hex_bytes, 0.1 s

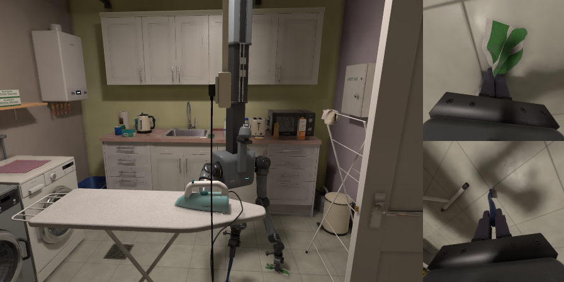R 144 1194 1511, -14 96 -23, 49 27 83, 14. L 535 1485 1715, 0 100 0, 41 0 91, 6. Base. Camera 1497, 0 23 97, 100 0 0

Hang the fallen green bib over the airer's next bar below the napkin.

800800800800800800FFF7F58067CD800800800F07800800800
